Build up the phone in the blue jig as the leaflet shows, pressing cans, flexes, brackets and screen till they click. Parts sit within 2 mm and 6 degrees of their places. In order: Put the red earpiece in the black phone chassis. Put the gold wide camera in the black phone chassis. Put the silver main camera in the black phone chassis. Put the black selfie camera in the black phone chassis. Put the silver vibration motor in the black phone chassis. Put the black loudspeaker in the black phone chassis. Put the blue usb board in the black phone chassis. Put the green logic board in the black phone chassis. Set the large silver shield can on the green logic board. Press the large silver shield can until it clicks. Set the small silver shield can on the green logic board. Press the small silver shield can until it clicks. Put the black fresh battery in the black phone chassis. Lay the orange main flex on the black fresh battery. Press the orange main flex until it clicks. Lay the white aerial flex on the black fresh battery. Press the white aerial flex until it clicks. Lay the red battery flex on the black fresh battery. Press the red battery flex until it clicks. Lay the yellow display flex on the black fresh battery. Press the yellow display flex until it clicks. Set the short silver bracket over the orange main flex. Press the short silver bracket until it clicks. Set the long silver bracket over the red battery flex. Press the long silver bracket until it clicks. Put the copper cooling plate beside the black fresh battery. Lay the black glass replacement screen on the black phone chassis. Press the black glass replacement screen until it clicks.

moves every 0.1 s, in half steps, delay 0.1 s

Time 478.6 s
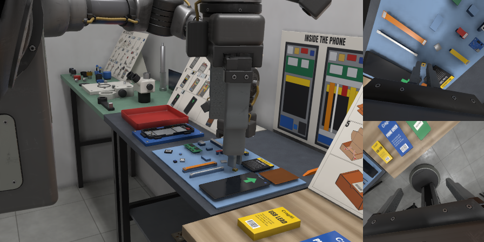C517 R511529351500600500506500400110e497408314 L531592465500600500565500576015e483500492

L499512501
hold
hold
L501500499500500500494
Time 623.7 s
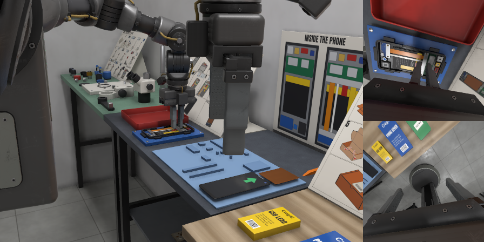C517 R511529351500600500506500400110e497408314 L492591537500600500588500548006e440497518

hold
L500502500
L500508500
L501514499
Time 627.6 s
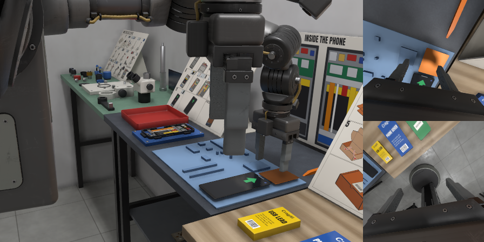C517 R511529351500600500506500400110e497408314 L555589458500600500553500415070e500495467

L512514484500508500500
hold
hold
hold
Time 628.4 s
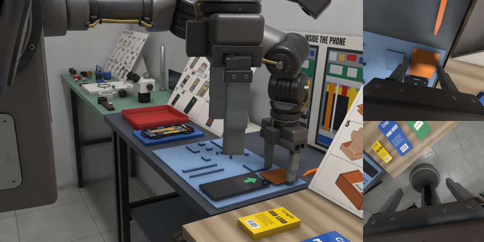C517 R511529351500600500506500400110e497408314 L557593455500600500548500412070e502498464

L501504499
hold
hold
hold
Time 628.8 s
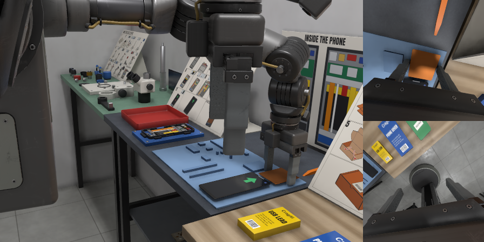C517 R511529351500600500506500400110e497408314 L557594455500600500548500412070e502499463

L500500500500500500493
hold
hold
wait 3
L499490501
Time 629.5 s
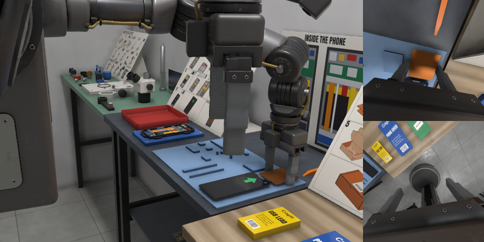C517 R511529351500600500506500400110e497408314 L558594455500600500548500412065e502499463

L493480507
L477474525
L455476546
L436480566
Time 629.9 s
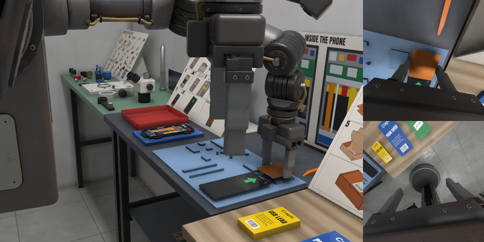C517 R511530351500600500506500400110e497408314 L553590459500600500548500412065e498494471

L426484578e439466596
L419488583
L419490580
L417494581
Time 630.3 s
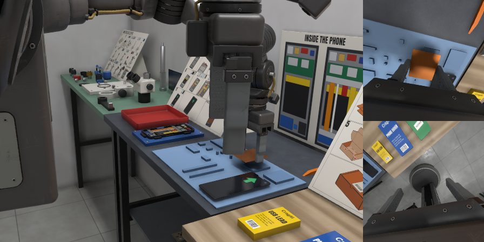C517 R511530351500600500506500400110e497408314 L538587476501600500548500412065e485489490

L420494581
L419496583
L420498581
L420498581499500501500
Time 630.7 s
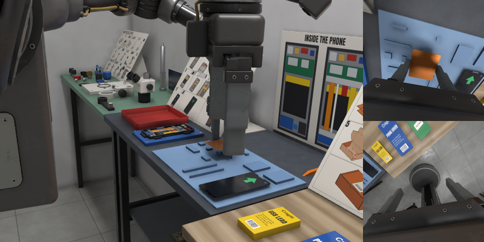C517 R511529351500600500506500400110e497408314 L521587492501600500548500412065e469487504

L420498581
L420500581e413508548
L420502581
L420502581
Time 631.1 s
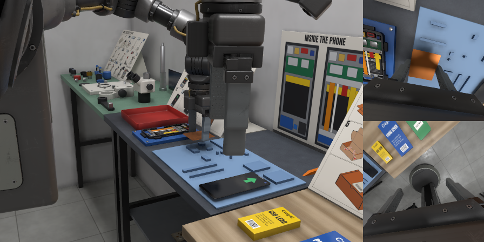C517 R511530351500600500506500400110e496408314 L505587509500600499548499412065e451488513

L420502581
L424506577e426514524
L427508574e430518520
L439510561
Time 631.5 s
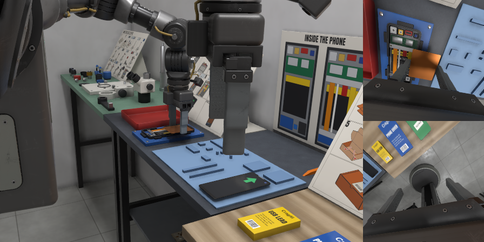C517 R511529351500600500506500400110e497408314 L490588525500600499548499412065e436490519

L453512549
L472512531
L485512516
L493508505
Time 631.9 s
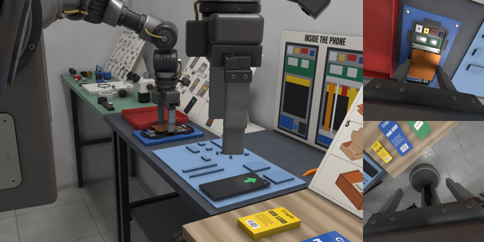C517 R511529351500600500506500400110e497408314 L483590532500600499548499412065e430492520

hold
hold
hold
L501506499
L501510499
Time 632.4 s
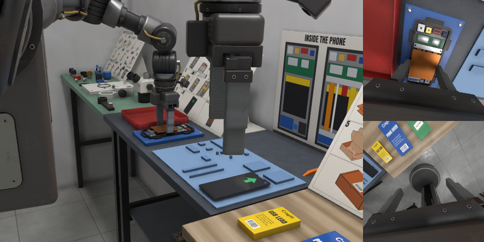C517 R511529351500600500506500400110e497408314 L482591532500600500548500412065e430492520

L500510500
L500506500
hold
L500500500501502499503
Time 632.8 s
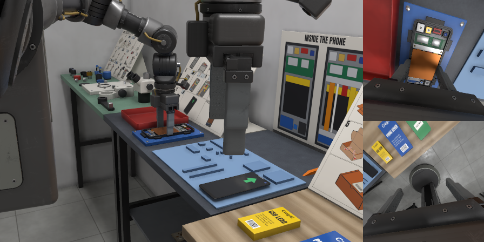C517 R511529351500600500506500400110e497408314 L482593532500600500548500412065e430493520

hold
L500500500500500500500
hold
hold
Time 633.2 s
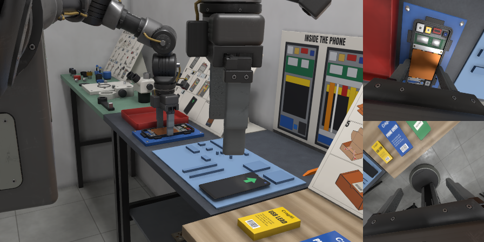C517 R511529351500600500506500400110e497408314 L482593532500600500547500412068e430493520

hold
hold
L501488496
L507478487500500500508
L521474459
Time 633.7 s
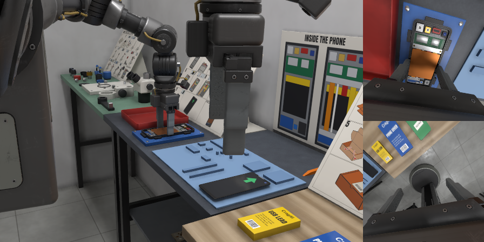C517 R511529351500600500506500400110e497408314 L483591531500600500548500412068e430492520

L534480431
L545486406
L549492396
L552494393e560492485
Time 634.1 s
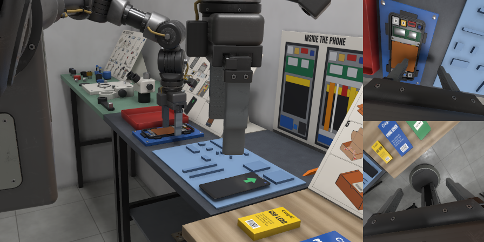C517 R511529351500600500506500400110e497408314 L491588514500600500548500412076e437491518

L551496394e567490480
L551496394e575492474
Re501498501 L550498392
L551498394
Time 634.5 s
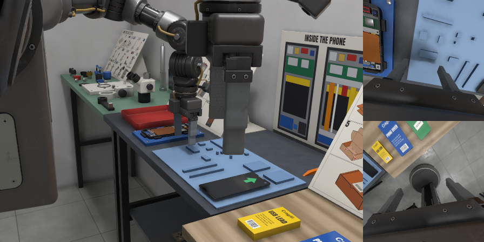C517 R511529351500600500506500400110e497408315 L502587493500600500548500412076e452490513

L551502394
L552500396
L551502394e584500447
L552502393
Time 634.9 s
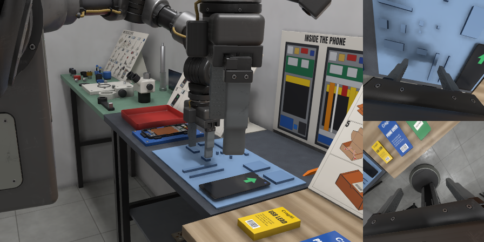C517 R511529351500600500506500400110e497408314 L512587471500600500548500412076e469491504

L552504393
L549506399
L548508403
L539510419
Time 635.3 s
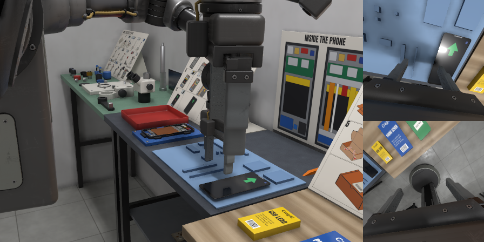C517 R511529351500600500506500400110e497408314 L522588451500600500548500412076e484493490

L530512435
L520512461
L510514477
L504510493
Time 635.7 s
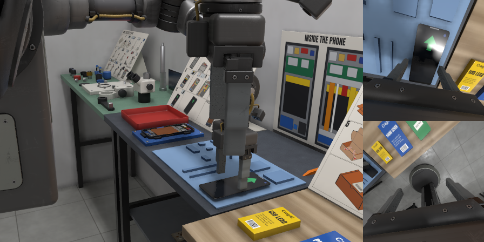C517 R511529351500600500506500400110e497408314 L527591441500600500548500412076e491496482

hold
hold
hold
L500506500
L499514501
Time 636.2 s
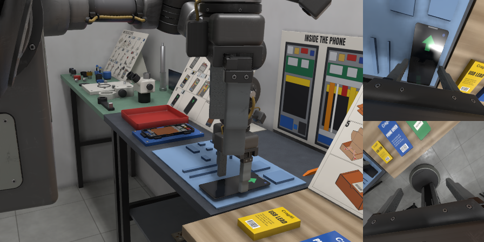C517 R511529351500600500506500400110e497408314 L527592441500600500548500412076e491496482

L499514501
L499510501
hold
hold
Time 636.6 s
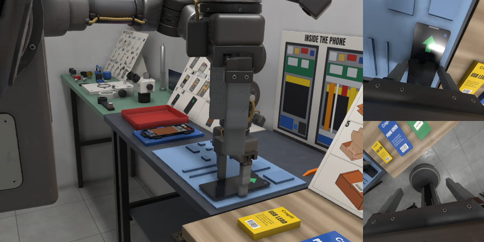C517 R511529351500600500506500400110e497408314 L526594441500600500547500412076e491498482

hold
L500500500500500500493
hold
hold
hold
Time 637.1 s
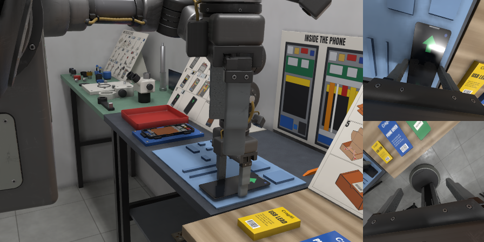C517 R511529351500600500506500400110e497408314 L526594441500600500548500412071e491498482

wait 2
L500490500
L497482506
L487476526e483474522
L474476552
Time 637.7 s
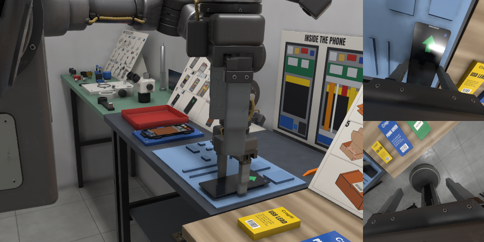C517 R511530351500600500506500400110e497408314 L526592442500600500548500412071e490496484

L464478575
L457484591
L452490597
L453492598
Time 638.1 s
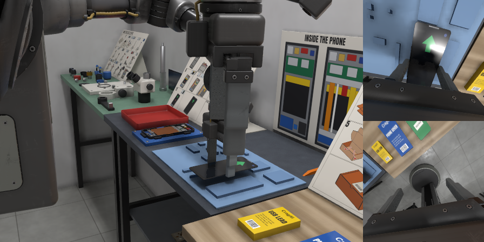C517 R511529351500600500506500400110e497408314 L519588458500600500548500412071e477492497

L455492597
L453494595e426488551
L450496598
L452498600
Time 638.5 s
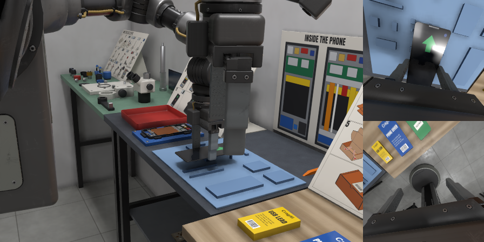C517 R511529351500600500506500400110e497408314 L509587477500600500547500412071e462490509

L453498598
L453498598
L452500597
L452502597501500501500
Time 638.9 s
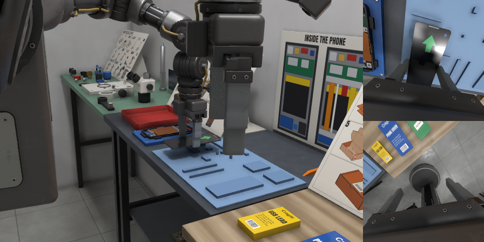C517 R511530351500600500506500400110e497408314 L499587497500600499547500412071e446490516

L453502598e444498517
L453504598e445496515
L456504593500500500500e455502510
L458506584e462502509
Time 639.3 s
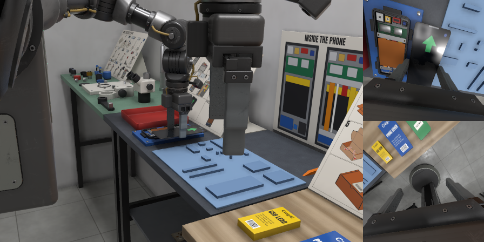C517 R511529351500600500506500400110e497408314 L490587517499600500547500412071e435490519

L466508569
L474510555
L485512535
L491512519
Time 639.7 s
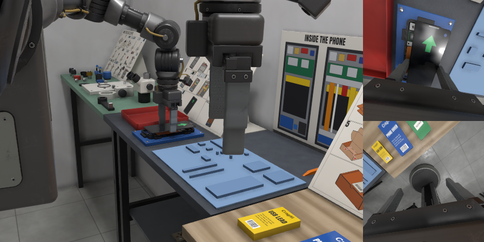C517 R511530351500600500506500400110e497408315 L483589531499600499547500412071e431492520

L497508506
hold
hold
hold
